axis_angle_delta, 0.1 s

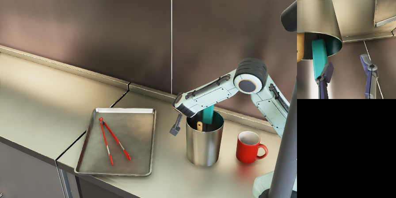R 386 143 219, 62 -41 -67, 56 83 1, 52. Camera -482 628 975, 75 -30 -58, -40 -92 -4

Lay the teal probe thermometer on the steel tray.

position: -1.6 -4.9 1.0; rotation: -0.03 0.00 -1.00 7.7
